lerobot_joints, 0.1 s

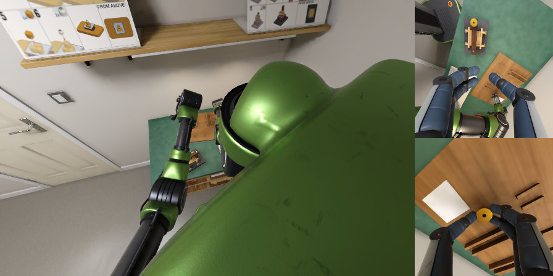R joints 52 32 44 -21 -40 -146, 443 -730 894, 1 0 -100, -27 96 0, 20, tips 0 -20 145, 12 18 146, -12 16 146. L joints -63 48 64 -26 -82 -140, 434 -374 1187, -1 0 -100, 94 -33 -1, 16, tips 0 17 146, 12 -16 146, -12 -16 147. Torso joints 795. Base. Head -54 57. Camera 75 -61 1786, 32 -43 -84, -81 -59 0
{"right_j1.pos": 52.2, "right_j2.pos": 32.2, "right_j3.pos": 43.9, "right_j4.pos": -21.4, "right_j5.pos": -39.8, "right_j6.pos": -146.0, "right_grip.pos": 16, "right_thumb_x.pos": 0.0, "right_thumb_y.pos": -19.8, "right_thumb_z.pos": 144.8, "right_index_x.pos": 11.5, "right_index_y.pos": 17.9, "right_index_z.pos": 146.2, "right_middle_x.pos": -11.5, "right_middle_y.pos": 15.8, "right_middle_z.pos": 146.5, "left_j1.pos": -63.3, "left_j2.pos": 48.3, "left_j3.pos": 64.3, "left_j4.pos": -26.4, "left_j5.pos": -82.5, "left_j6.pos": -139.6, "left_grip.pos": 13, "left_thumb_x.pos": 0.0, "left_thumb_y.pos": 17.4, "left_thumb_z.pos": 145.9, "left_index_x.pos": 11.5, "left_index_y.pos": -16.0, "left_index_z.pos": 146.4, "left_middle_x.pos": -11.5, "left_middle_y.pos": -16.2, "left_middle_z.pos": 146.6, "t1.pos": 794.5, "forward.pos": 0.0, "left.pos": 0.0, "turn_left.pos": 0.0, "pan.pos": -53.6, "tilt.pos": 57.4}

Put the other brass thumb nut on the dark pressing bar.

{"right_j1.pos": 52.2, "right_j2.pos": 31.6, "right_j3.pos": 46.1, "right_j4.pos": -20.6, "right_j5.pos": -41.5, "right_j6.pos": -147.0, "right_grip.pos": 4, "right_thumb_x.pos": 0.0, "right_thumb_y.pos": -11.7, "right_thumb_z.pos": 142.3, "right_index_x.pos": 11.5, "right_index_y.pos": 12.0, "right_index_z.pos": 144.4, "right_middle_x.pos": -11.5, "right_middle_y.pos": 10.9, "right_middle_z.pos": 144.9, "left_j1.pos": -63.3, "left_j2.pos": 48.4, "left_j3.pos": 64.1, "left_j4.pos": -26.4, "left_j5.pos": -82.4, "left_j6.pos": -139.6, "left_grip.pos": 14, "left_thumb_x.pos": 0.0, "left_thumb_y.pos": 16.7, "left_thumb_z.pos": 145.9, "left_index_x.pos": 11.5, "left_index_y.pos": -16.3, "left_index_z.pos": 146.5, "left_middle_x.pos": -11.5, "left_middle_y.pos": -16.5, "left_middle_z.pos": 146.6, "t1.pos": 794.6, "forward.pos": 0.0, "left.pos": 0.0, "turn_left.pos": 0.0, "pan.pos": -53.6, "tilt.pos": 57.4}
